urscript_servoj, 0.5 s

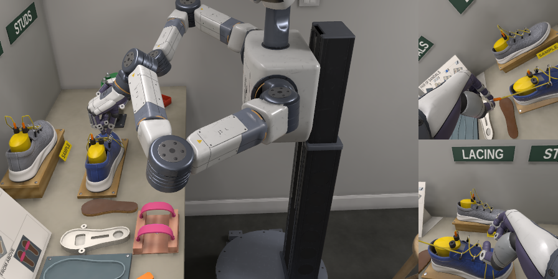R joints 105 48 -114 124 24 -48 131, 567 -67 192, 31 59 -74, 95 -19 25, 7, tips 18 31 106, 18 63 108, 6 43 74, -10 40 66, -21 39 60. L joints 87 41 -68 118 56 -103 74, 539 147 240, 5 3 -100, -99 -15 -5, 0, tips 15 -38 124, 16 -53 126, 7 -44 69, -10 -41 61, -21 -40 55. Torso joints 632. Base. Camera 272 1180 870, -2 -84 -54, -100 3 -1
servoj([1.8383, 0.8363, -1.9826, 2.1722, 0.4122, -0.8376, 2.2933]) # right
rq_move(236) # right
set_thumb([0.018, 0.031, 0.106]) # right
set_index([0.018, 0.063, 0.108]) # right
set_middle([0.006, 0.043, 0.074]) # right
set_ring([-0.010, 0.040, 0.066]) # right
set_little([-0.021, 0.039, 0.060]) # right
servoj([1.5155, 0.7070, -1.1896, 2.0527, 0.9767, -1.7959, 1.2987]) # left
rq_move(255) # left
set_thumb([0.015, -0.038, 0.124]) # left
set_index([0.016, -0.053, 0.126]) # left
set_middle([0.007, -0.044, 0.069]) # left
set_ring([-0.010, -0.041, 0.061]) # left
set_little([-0.021, -0.040, 0.055]) # left
set_torso([0.632])
set_base([0.000, 0.000, 0.0000])

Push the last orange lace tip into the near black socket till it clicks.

servoj([1.8369, 0.8362, -1.9840, 2.1705, 0.4128, -0.8363, 2.2918]) # right
set_index([0.018, 0.064, 0.108]) # right
set_middle([0.006, 0.044, 0.074]) # right
set_little([-0.021, 0.039, 0.059]) # right
servoj([1.6842, 0.8917, -1.1543, 1.9995, 1.1998, -1.8204, 1.1194]) # left
rq_move(254) # left
set_thumb([0.015, -0.042, 0.123]) # left
set_index([0.017, -0.047, 0.124]) # left
set_little([-0.020, -0.039, 0.056]) # left
